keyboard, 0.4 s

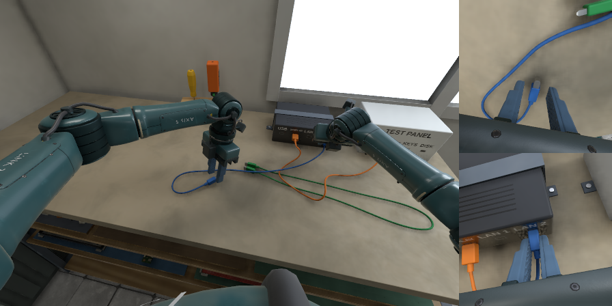R 317 439 543, 14 77 62, 98 0 -21, 13. L -41 457 416, -16 98 -13, 60 -1 -80, 33. Base. Head 13 42. Camera 485, 0 67 74, 100 0 0

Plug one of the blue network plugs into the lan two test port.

R> s3 x13 L> f9
